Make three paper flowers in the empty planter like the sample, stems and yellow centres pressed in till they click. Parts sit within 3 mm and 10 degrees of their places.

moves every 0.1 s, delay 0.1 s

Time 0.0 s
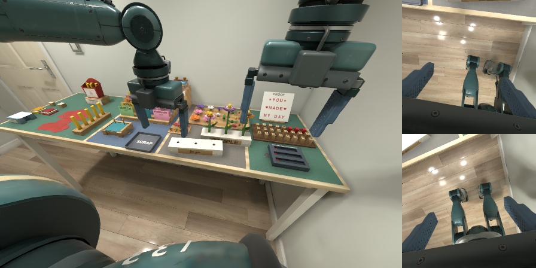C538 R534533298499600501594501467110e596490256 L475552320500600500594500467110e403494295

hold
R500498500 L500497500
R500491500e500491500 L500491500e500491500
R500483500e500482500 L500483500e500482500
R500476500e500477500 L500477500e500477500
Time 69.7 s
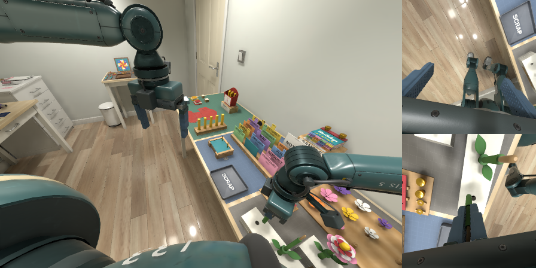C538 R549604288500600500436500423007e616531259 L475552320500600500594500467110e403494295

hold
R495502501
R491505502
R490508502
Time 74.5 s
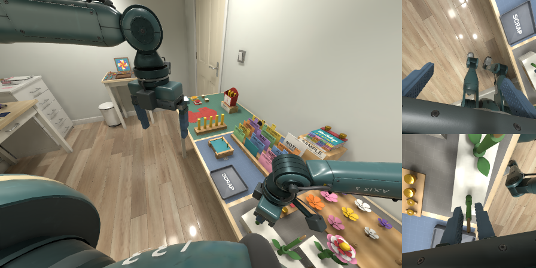C538 R545609289500600500436500423021e613534262 L475552320500600500594500467110e403494295

R514455497
R526464495
R539477492499501500500
R547488490
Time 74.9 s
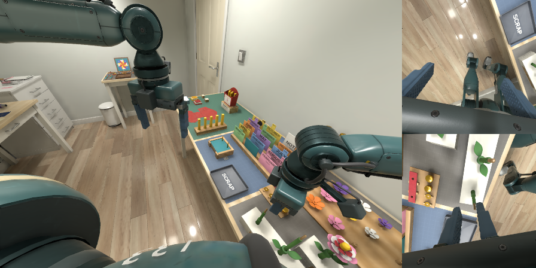C538 R551590288500600500436500423025e618525254 L475552320500600500594499467110e403494295

R552499488500501500500
R552506488
R552511488e516511451
R551514489e511509454
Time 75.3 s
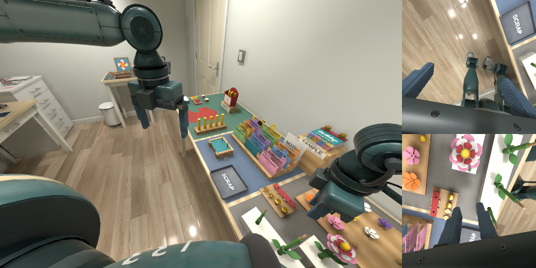C538 R573588283500600500435500424025e629528233 L475552320500600500594499467110e403494295

R550516489
R550518489500501500500
R550519489
R549520489
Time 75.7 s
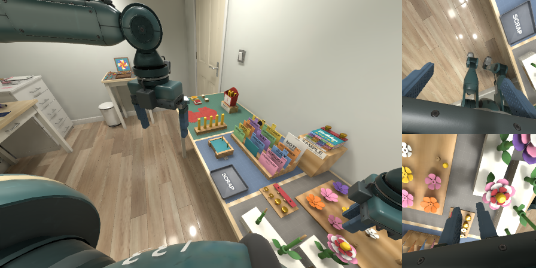C538 R595595279500600500435500424025e633533214 L475552320500600500594499467110e403494295

R548521490
R548521490
R548521489500501500500
R548521489
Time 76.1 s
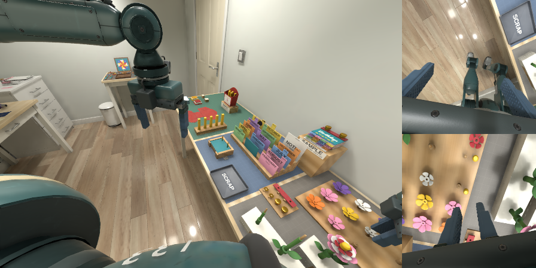C538 R616603274500600500435500424025e632537202 L475552320500600500594499467110e403494295

R549522489
R549522490
R549520490500501499500
R549519490
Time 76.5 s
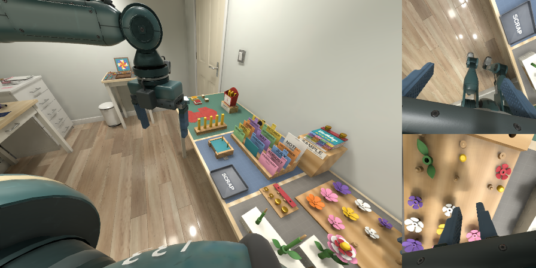C538 R637613270499600500434500425025e632539197 L475552320500600500594500467110e403494295

R548517490
R546514490e503500509
R538510492e502498510
R528506495
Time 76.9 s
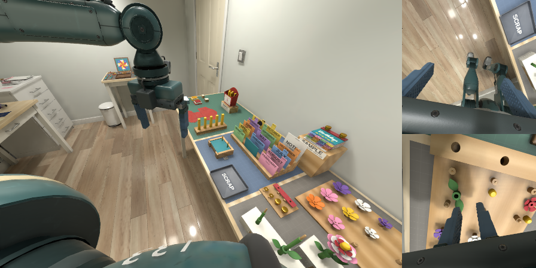C538 R658620265500600500433500425025e632540199 L475552320500600500594500467110e403494295

R515503497
hold
hold
hold
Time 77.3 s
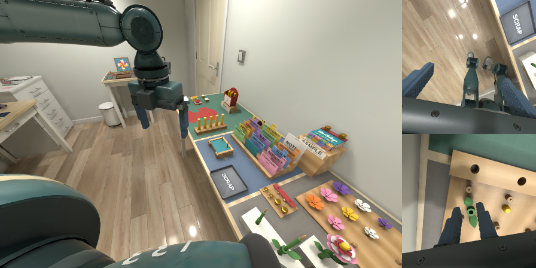C538 R665622264500600500433500425025e632540202 L475552320500600500594500467110e403494295

hold
R500506500500501500500
R500513501
R500518501
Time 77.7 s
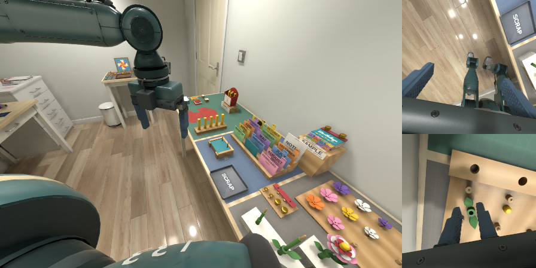C538 R665624264500600500433500426025e632540202 L475552320500600500594500467110e403494295

R500519500
R500515500
R500509500
hold
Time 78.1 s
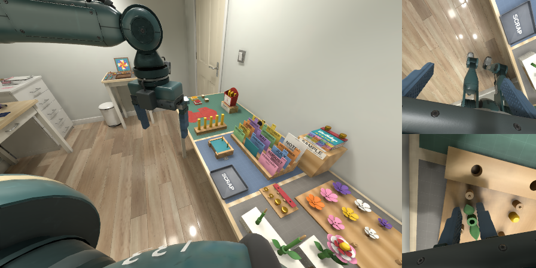C538 R665631264500600500433500426025e632542205 L475552320500600500594500467110e403494295

hold
R500500500500500500497
hold
R500500500500500500497
